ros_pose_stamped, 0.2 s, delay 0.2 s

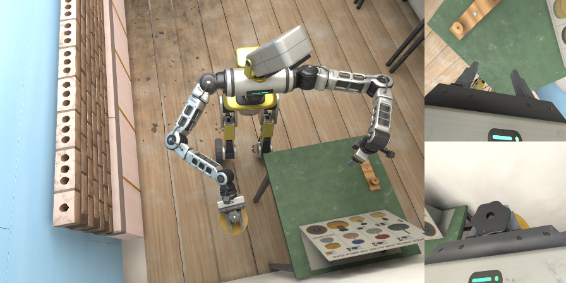R 660 -149 188, 91 16 -39, 17 -99 0, 36. L 402 398 201, -1 0 -100, 74 -67 -1, 72. Base. Camera 783 -216 1401, -39 -1 -92, 6 100 -3
right_pose: {position: {x: 0.6605, y: -0.1490, z: 0.1876}, orientation: {x: -0.831, y: -0.071, z: -0.549, w: 0.048}}
right_gripper: {position: 0.0362}
left_pose: {position: {x: 0.4021, y: 0.3976, z: 0.2011}, orientation: {x: -0.915, y: -0.404, z: 0.002, w: 0.004}}
left_gripper: {position: 0.0721}
base: {forward: 0.0000, left: 0.0000, turn_left: 0.000}

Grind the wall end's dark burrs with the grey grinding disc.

right_pose: {position: {x: 0.6515, y: -0.0339, z: 0.1713}, orientation: {x: -0.818, y: -0.179, z: -0.534, w: 0.115}}
right_gripper: {position: 0.0264}
left_pose: {position: {x: 0.4012, y: 0.3978, z: 0.2017}, orientation: {x: -0.915, y: -0.404, z: 0.002, w: 0.003}}
